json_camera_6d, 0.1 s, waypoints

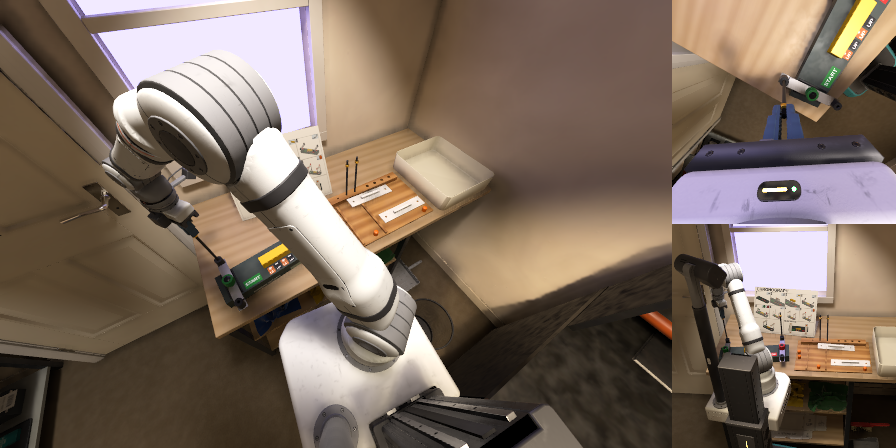R -407 20 630, 0 59 81, 92 32 -23, 7. Base. Head -23 54. Camera 776, 0 -59 -81
{"arm": {"position": [-0.407, 0.020, 0.630], "rotation": [0.395, -0.741, 0.544, 0.919, 0.318, -0.234], "gripper": 0.007}, "base": [0.000, 0.000, 0.000], "head": [-0.400, 0.939]}

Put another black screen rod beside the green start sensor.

{"arm": {"position": [-0.407, 0.022, 0.632], "rotation": [0.395, -0.740, 0.544, 0.919, 0.318, -0.234], "gripper": 0.020}, "base": [0.001, 0.000, 0.000], "head": [-0.392, 0.938]}
